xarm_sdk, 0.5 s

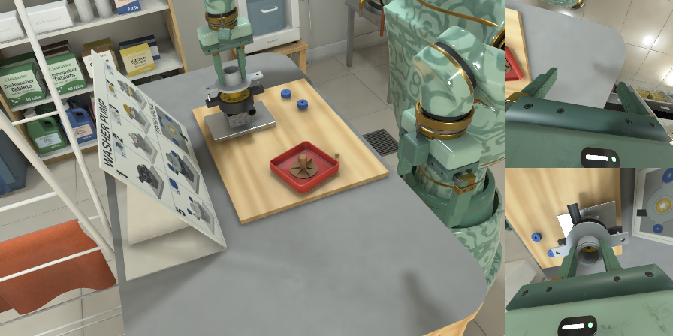R 554 -151 152, -1 0 -100, 100 1 -1, 41. L 392 365 169, 0 0 -100, 0 100 0, 110. Base. Camera 736 750 658, -16 -74 -66, -94 31 -11
right.set_servo_cartesian([554.1, -151.1, 152.1, -179.6, -0.1, 90.8])
right.set_gripper_position(316)
left.set_servo_cartesian([392.2, 364.9, 168.6, -180.0, -0.1, -180.0])
left.set_gripper_position(850)
base.move(0.0, 0.0, 0.0)

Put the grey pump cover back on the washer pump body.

right.set_servo_cartesian([554.8, -150.6, 124.7, -179.6, -0.1, 91.3])
right.set_gripper_position(239)
left.set_servo_cartesian([392.1, 364.9, 168.6, -180.0, 0.0, -179.9])
base.move(0.0, 0.1, 0.0)
